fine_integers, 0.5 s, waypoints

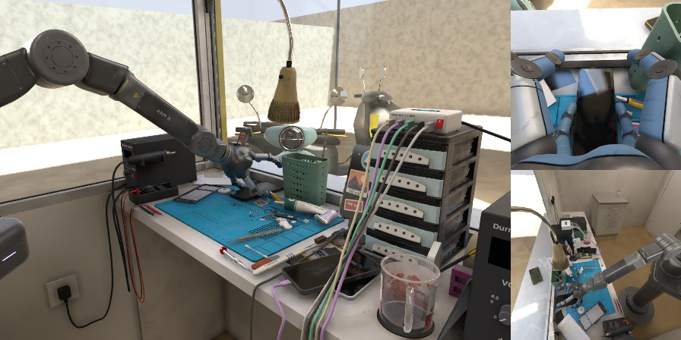R 576 597 56, 60 57 -56, 20 -78 -59, 116, tips 0 -68 146, 68 0 147, -1 64 147, -64 1 148. Camera 641 -450 361, -8 96 -26, 100 7 -3
57587,59729,5568,-23085,323,-8761,11556,0,-6788,14645,6781,0,14684,-79,6367,14710,-6365,77,14754

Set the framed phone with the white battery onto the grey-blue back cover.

57532,59652,5270,-23119,320,-8734,12332,0,-6865,14639,6904,0,14670,-246,6957,14632,-7050,312,14634
